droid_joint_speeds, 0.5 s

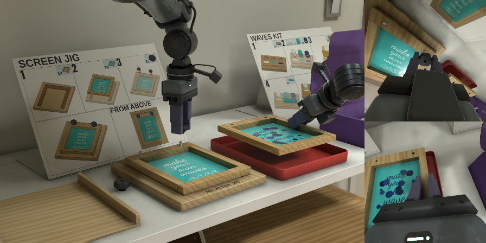R joints 37 57 -99 108 29 -44 -112, 461 -241 78, 76 8 -64, 11 -99 1, 19. L joints 67 8 -90 55 -74 -16 171, 538 65 89, 0 1 -100, 59 -81 -1, 34. Torso joints 687. Base. Camera -548 622 450, 85 -44 -27, -46 -89 -1

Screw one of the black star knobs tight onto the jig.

[0.00, 0.00, 0.00, 0.00, 0.00, 0.00, 0.00, 1.00, -0.37, -0.07, 0.75, -0.24, -0.11, -0.65, 0.04, 1.00, 0.001, 0.000, 0.000, 0.000]
